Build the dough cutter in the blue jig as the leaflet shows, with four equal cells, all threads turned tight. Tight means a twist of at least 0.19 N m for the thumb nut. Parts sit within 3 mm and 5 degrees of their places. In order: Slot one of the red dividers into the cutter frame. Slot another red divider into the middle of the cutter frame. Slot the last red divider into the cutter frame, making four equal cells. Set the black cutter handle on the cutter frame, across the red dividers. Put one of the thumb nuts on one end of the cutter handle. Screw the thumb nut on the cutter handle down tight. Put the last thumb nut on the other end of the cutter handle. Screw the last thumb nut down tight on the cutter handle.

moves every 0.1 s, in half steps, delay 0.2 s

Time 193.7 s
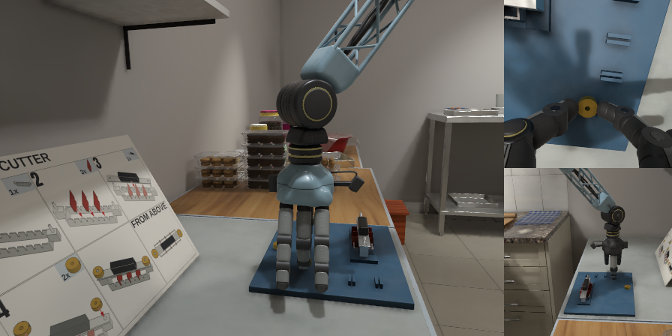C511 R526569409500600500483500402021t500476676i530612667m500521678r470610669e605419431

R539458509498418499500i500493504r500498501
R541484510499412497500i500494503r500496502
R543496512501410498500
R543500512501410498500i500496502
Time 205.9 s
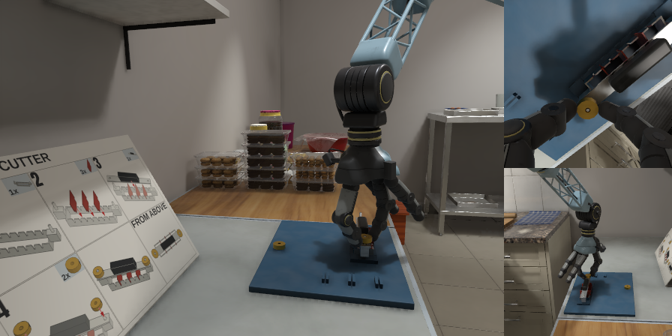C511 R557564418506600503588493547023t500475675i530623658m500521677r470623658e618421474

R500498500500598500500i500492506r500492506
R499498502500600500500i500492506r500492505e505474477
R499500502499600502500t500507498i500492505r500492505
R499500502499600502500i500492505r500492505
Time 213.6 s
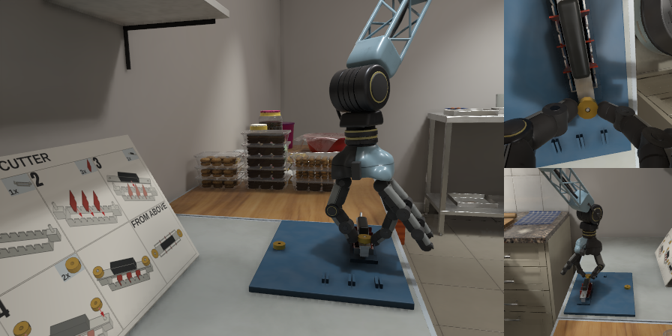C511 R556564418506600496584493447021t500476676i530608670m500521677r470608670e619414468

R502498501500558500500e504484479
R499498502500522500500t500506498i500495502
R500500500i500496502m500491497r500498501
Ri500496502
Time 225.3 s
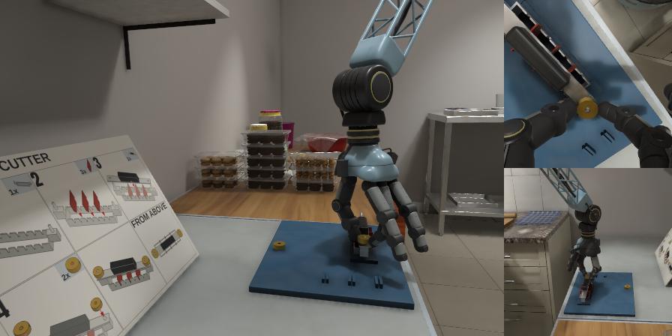C511 R556564418504600495565493425025t500474675i530600674m500522678r470600675e620412466

R502500497501400498500
R501502498500402500500
R499500497500402500500t500501500
R500500500500404500500
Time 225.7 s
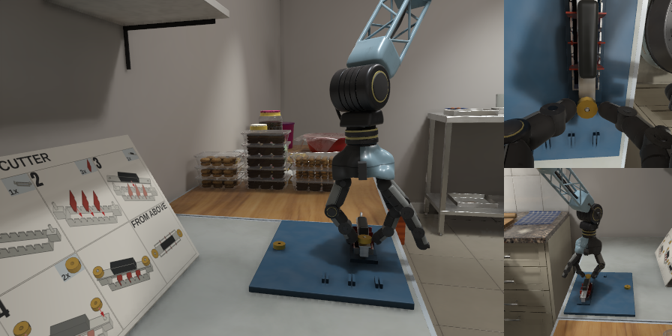C511 R556564417507600499599493489026t500473675i530600674m500523677r470598675e619419473

R501500498500410500500e497524522
R501500498500444500500
hold
R500500500500498500500
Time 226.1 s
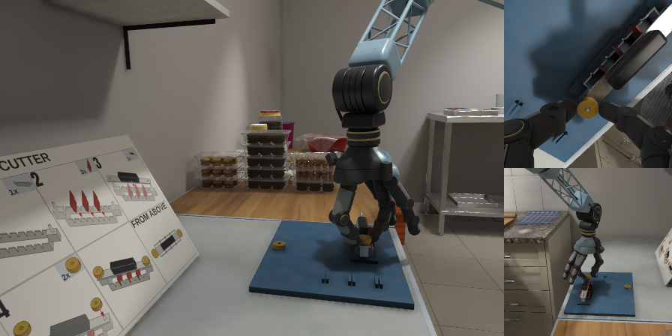C511 R556564417506600504584493554026t500474675i530600674m500523677r470599675e618424477

hold
hold
R500500500500502500500i500525483m500501501r500526482
R500500500500504500500t500503500m500498501
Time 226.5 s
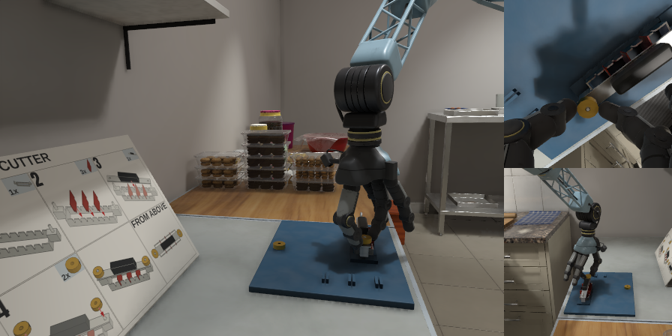C511 R556564417506600504582493556026t500474675i530600674m500523677r470599675e618424477

R500500500500504500500t500502500i500517487m500498500r500519487
R500500500500506500500t500505499i500502498m500493498r500501500
R502500501500514500500t500506498i500494505m500490496r500492506
R502500501500524500500t500506498i500493505m500491497r500493506
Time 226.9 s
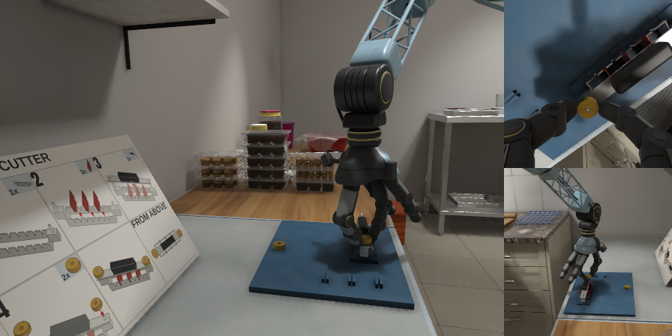C511 R556564417506600504584493554024t500475675i530621660m500522678r470623658e618424477

R500500500500552500500t500507498i500494505m500491497r500492506
R499500502500580500500i500496503r500492506
R499498502500594500500i500498501r500492506e503478481
R500498500500596500500r500493504
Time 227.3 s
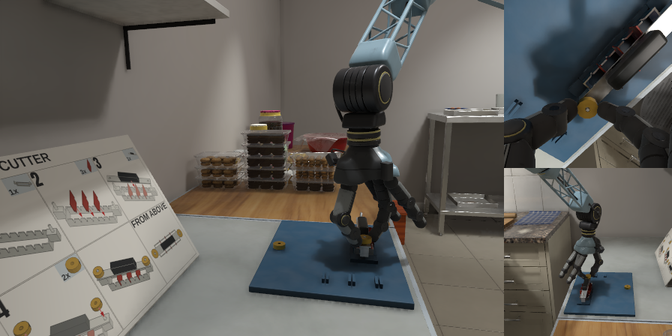C511 R556564417507600502593493535021t500476675i530611669m500521677r470615665e618422476

R500500500500596500500r500497502
R499498502500596500500i500496502r500498501
R502500501500598500500i500495503r500496502
R502500501499600502500i500494503r500497502e508468467
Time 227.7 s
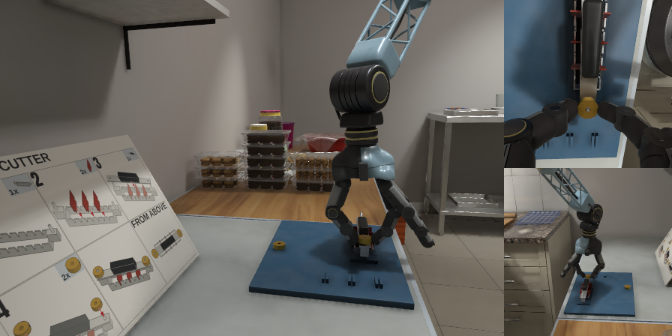C511 R556565417507600498594493466021t500476675i530608670m500521677r470606671e619417470

R500498500500584500500i500495503r500497502
R500498500500546500500
Ri500496502r500499500
hold
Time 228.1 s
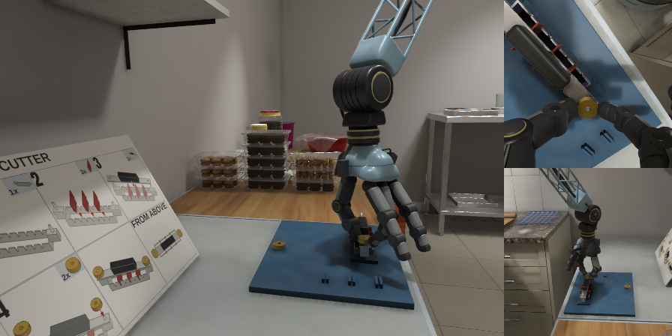C511 R556565418503600494546493412021t500476675i530602674m500521677r470603673e620410462

hold
R500500500500488500500t500504499i500501500m500495499r500499500
R500500500500470500500t500501500m500499500r500500501
R500500500500440500500t500499500m500501500
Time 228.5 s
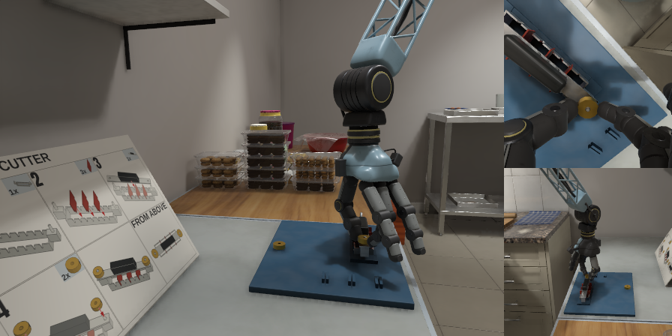C511 R556565418503600494545493411021t500476675i530598675m500521677r470602673e620410463

R500500500500414500500
R500500500501402498500t500499500m500501500r500499500
R501500498501398498500t500499500r500502499
R501500498500400500500r500504498e494534534
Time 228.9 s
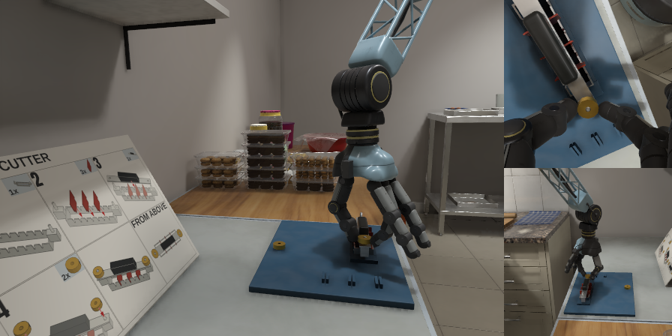C511 R556564418506600496582493444025t500475676i530600675m500523678r470603674e619415469

R501500498500402500500r500504498
R500500500500404500500r500503498
R499500497500404500500r500500499
R501500498500422500500r500502499e499520519
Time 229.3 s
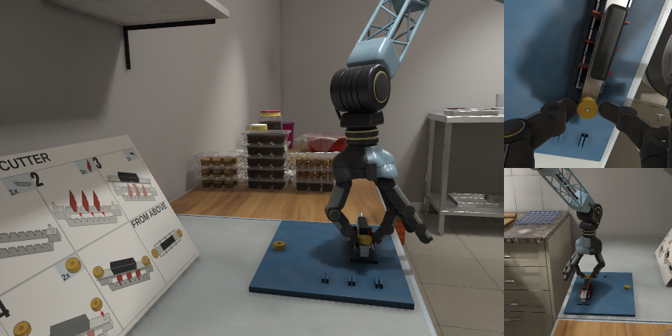C511 R556564418507600500600493506026t500474676i530600675m500523678r470604673e619420474

R503500499500460500500
Ri500507496r500506496
Rt500499500i500510493r500505496
R500500500i500509494r500505496
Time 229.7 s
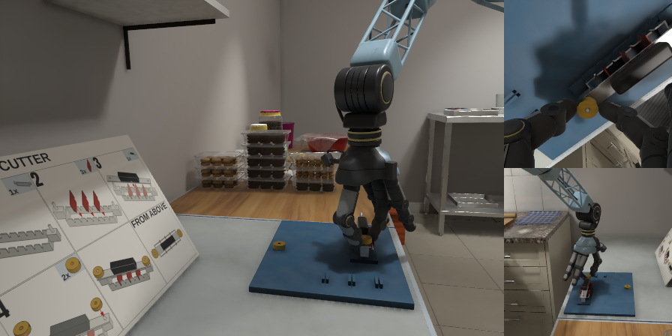C511 R556564417506600504582493556026t500474676i530600675m500524678r470603673e618424478

Rt500503500i500520485m500498500r500522483
Rt500502499i500516488r500522484
R500500500500504500500t500501500i500512490m500500501r500519485
R500500500500506500500r500509492
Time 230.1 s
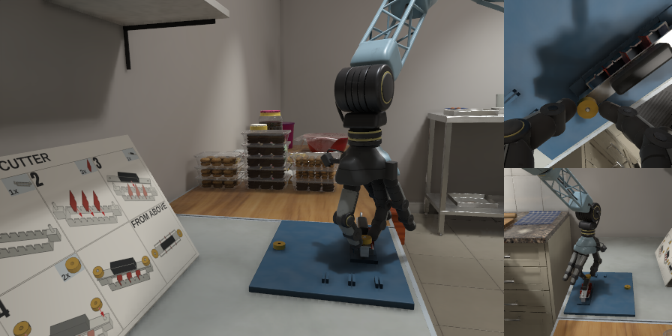C511 R556564417506600504583493556025t500474676i530617663m500523678r470611668e618424478

R500500500500510500500t500503499i500501500m500495498r500502498
R500500500500514500500t500507498i500494505m500490496r500495504
R500500500500534500500t500508498i500493506m500488496r500493506
R500500500500564500500i500492506r500492506
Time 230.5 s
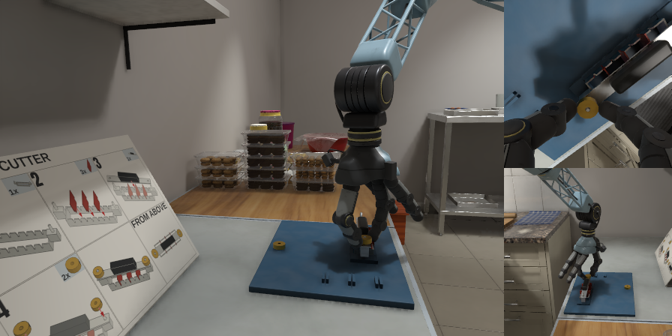C511 R556564417506600503586493551023t500475675i530624658m500522678r470624658e618423477

R500498500500588500500i500492506m500490497r500492506e502480482
R499498502500596500500i500492506r500492506
R499500502500596500500i500492505r500492505
R500500500500596500500i500492505r500492505
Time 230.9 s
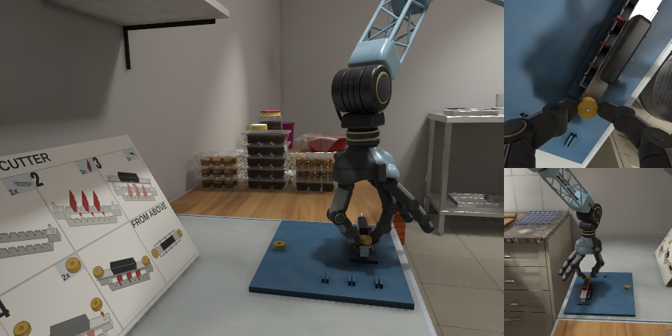C511 R556564417507600500600493503021t500476675i530614665m500521677r470614665e619419473

R500498500499596502500i500492505r500492505
R500498500499598502500i500492505r500492505
R502498501500598500500i500492504r500492504
R502500501500570500500e504480476
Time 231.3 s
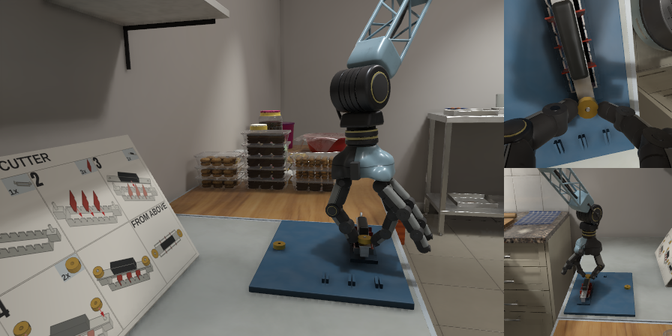C511 R556565418505600495577493436021t500476675i530604672m500521677r470604672e620412466

R500498500500530500500i500495502r500496502
Ri500496502r500497501
hold
R500500500i500499501m500491497
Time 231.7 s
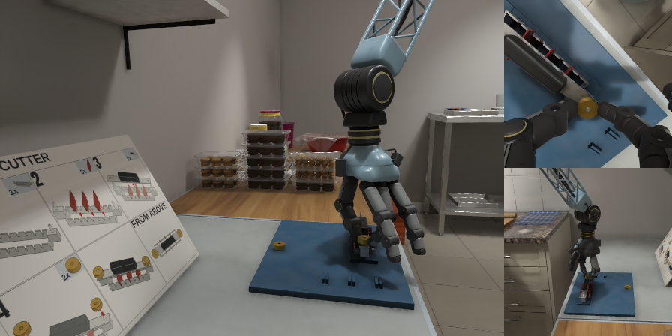C511 R556565418503600494544493411021t500476675i530597675m500521677r470597675e620410463

R500500500500490500500t500503499i500501500m500496499r500501500
R500500500500478500500t500499500i500501499m500501500
R500500500500450500500i500501499r500501500
R500500500500420500500t500499500
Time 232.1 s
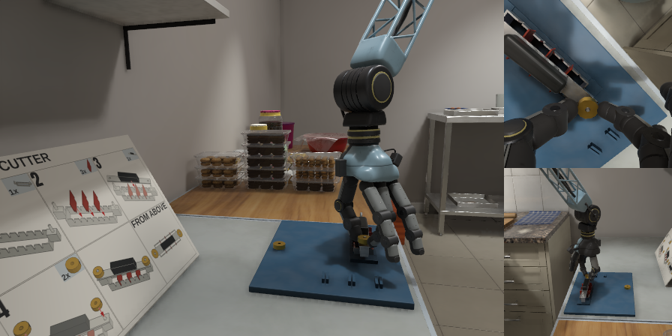C511 R556565418503600494549493413022t500476676i530596676m500521678r470596676e620410464

R500500500500404500500t500499500m500501500
R501500498501402498500t500498500m500501500
R501500498501404498500
R499500497500404500500e495532530
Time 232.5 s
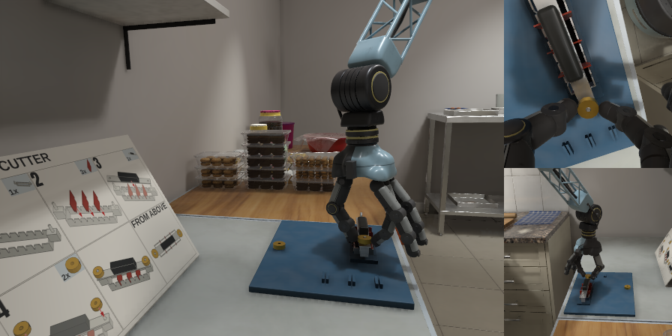C511 R556564418506600497589493455026t500474676i530596675m500523678r470596676e619416471

R501500498500404500500i500507497m500501500r500507496
R502500501500404500500i500516491r500516491
R501500498500410500500i500517490m500501500r500518489
R501500498500444500500i500516489m500501500r500516489
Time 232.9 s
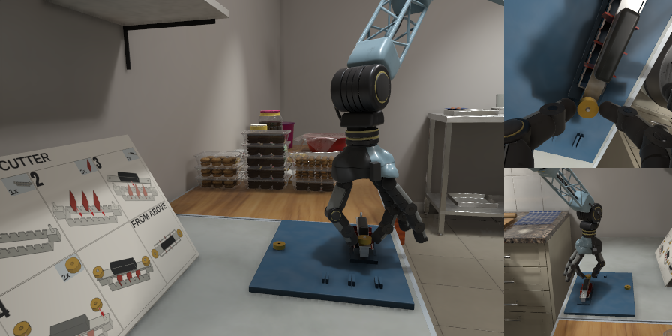C511 R556564418507600502597493525028t500473676i530600674m500524678r470600674e618422476

Ri500513490r500513490
R500500500i500510492r500509492
Rr500506495
Rt500501500i500504497m500498500
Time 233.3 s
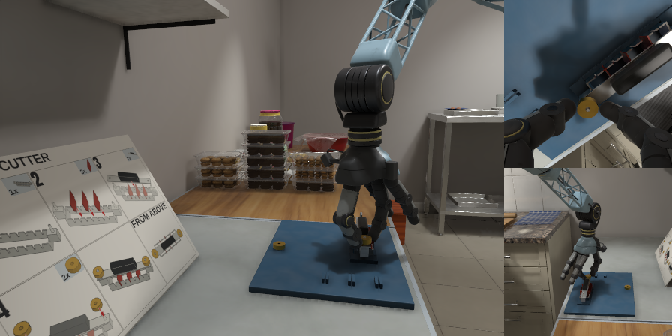C511 R556564417506600504582493556029t500473676i530620661m500525678r470620661e618424478

Rm500499500
R500500500500502500500t500503499i500498502m500495498r500498502
R500500500500504500500t500501500i500499500m500499500r500501500
R500500500500508500500e501504503
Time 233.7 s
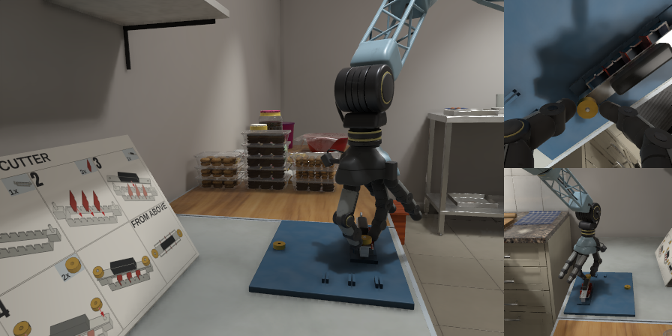C511 R556564417506600504583493556027t500473676i530625656m500524678r470624657e618424478

R500500500500514500500t500502499i500499500m500497499r500499501
R500500500500522500500t500506498i500496504m500491497r500495504
R500498500500552500500t500507498i500494505m500489497r500491507
R500498500500580500500i500492506r500490508
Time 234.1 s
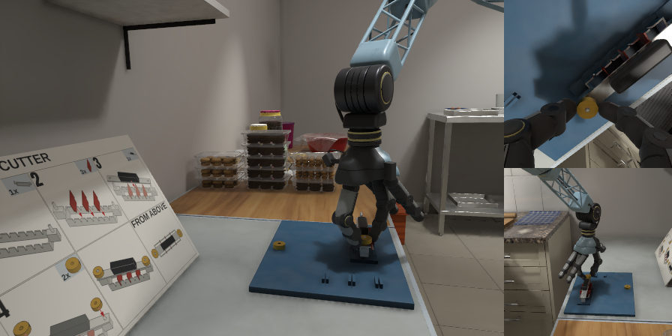C511 R556565418506600503587493549024t500475675i530623658m500522677r470624658e618424477

R500498500500594500500t500506498i500492506r500493505
R499498502500596500500t500507498i500492505r500497502e504476479
R499500502500596500500i500492505
R499498502500596500500i500492505r500501499
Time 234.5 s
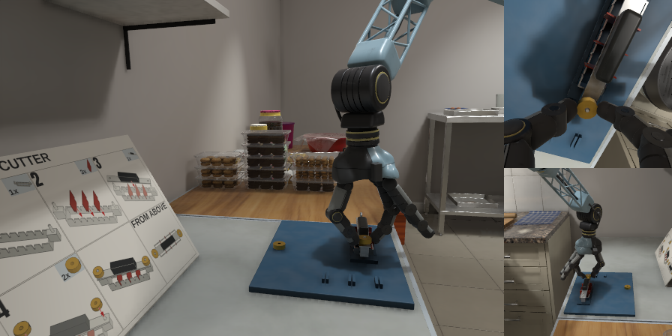C511 R556565417507600500600493501022t500475675i530615664m500520677r470610669e619420474

R500498500500598500500i500492505m500490497
R502500501499600502500i500493504
R502498501499584502500i500493504
R500498500500546500500i500493504
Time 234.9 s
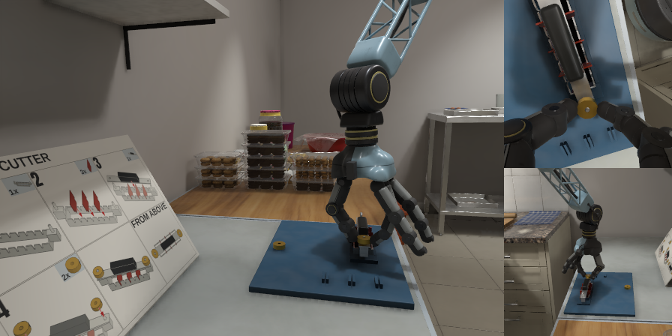C511 R556565418506600496575493435021t500476675i530605670m500521677r470604673e620414467

hold
Ri500495502r500505497
hold
R500498500500494500500t500504499i500499500m500494498r500503498
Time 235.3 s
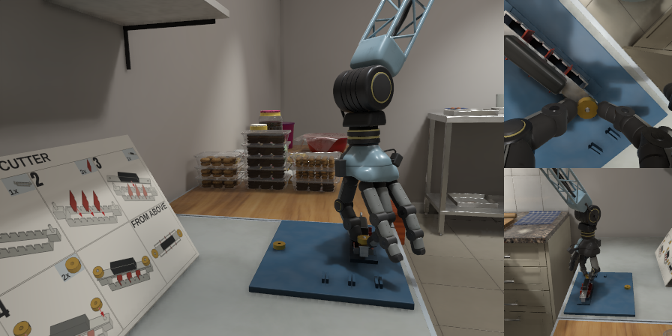C511 R556565418503600494544493411021t500476675i530597675m500521677r470603673e620410462

R500498500500484500500t500501500i500502499m500499500r500498501
R500500500500464500500t500499500i500503499m500501500e499516523
R500500500500432500500r500497502
R502500501500408500500t500499500i500501500m500501500r500497502
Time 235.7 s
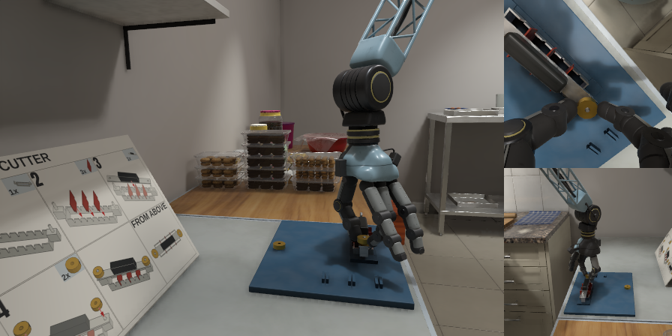C511 R556564418504600494552493415023t500475675i530595675m500521678r470605672e620411465

R501500498500402500500t500499500r500498501
R501500498501404498500i500503499m500501500r500503498
R501500498501404498500t500499500
R501502498500404500500r500503499e496530528
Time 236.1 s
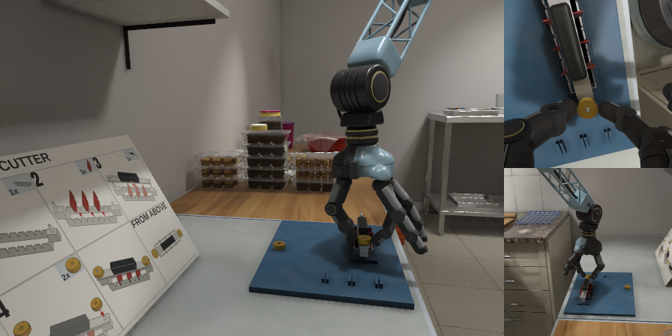C511 R556564418506600497593493465026t500474676i530597675m500523678r470602674e619418472

R500500500500404500500
R501500498500404500500i500505497m500501500r500503498
R501500498500428500500
R501500498500468500500i500512493m500501500r500508494
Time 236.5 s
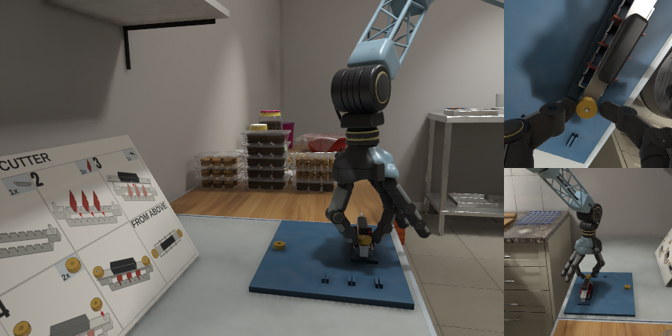C511 R556564418507600502593493535027t500473676i530600674m500524678r470606672e618423477

Ri500515490m500501500r500511492
R500500500i500515489r500509494
Ri500513490m500499500r500514489
Rt500503500m500496500r500513489
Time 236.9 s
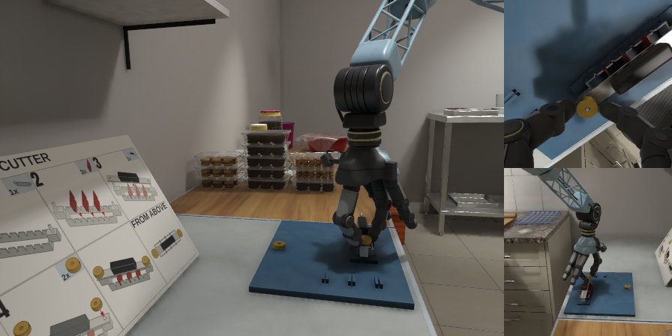C511 R556564417506600504583493556029t500473676i530614665m500525678r470610669e618424478

Rt500501500i500503497m500497499r500509492
R500498500500502500500t500505499i500497502m500493498r500500499e501502503
R500498500500506500500t500507498i500493506m500490496r500492506e501502503
R500500500500512500500i500492506m500490497
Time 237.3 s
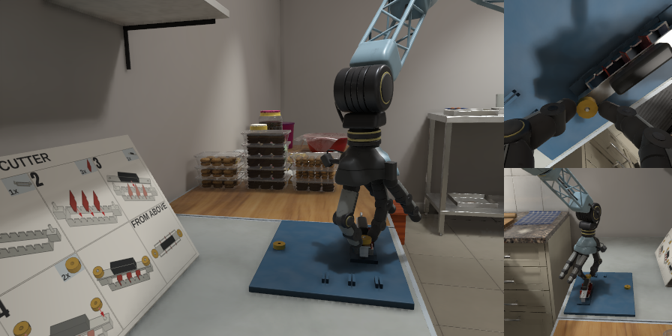C511 R556564417506600504583493555025t500474676i530623658m500522678r470623658e618424478

R500500500500516500500t500507498i500492506m500490497r500492506
R500498500500540500500t500507498i500492506r500492505
R500500500500572500500i500492505r500492505
R500500500500590500500i500492505r500492505e502478482
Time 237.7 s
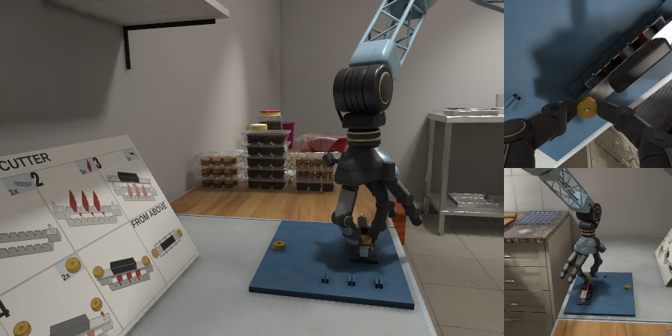C511 R556564417506600503588493546021t500475675i530614665m500520677r470614665e618423477

R499500502500596500500i500492505r500493504
R499500502500596500500i500492505r500493504
R500500500500596500500i500492505r500493504
R501498503500596500500i500493504r500494503e506470473
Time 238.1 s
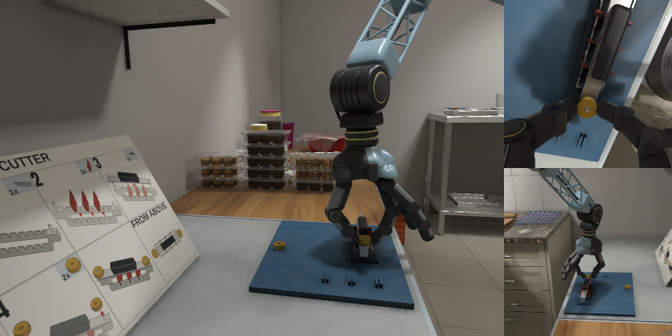C511 R556565417507600498598493481021t500476675i530605671m500520677r470604671e619418472

R502500501500596500500r500494503
R502500501499594502500i500498501r500495503
R502500501500564500500
R502498501500526500500
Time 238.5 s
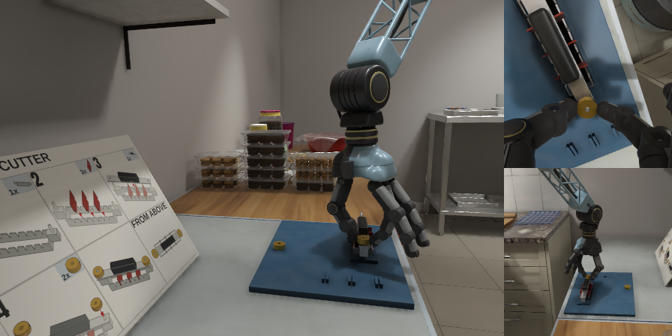C511 R556565418505600494561493421021t500476675i530597676m500520677r470597675e620411465

hold
hold
R500500500500486500500t500504499m500494498
R500500500500470500500t500501500m500499500
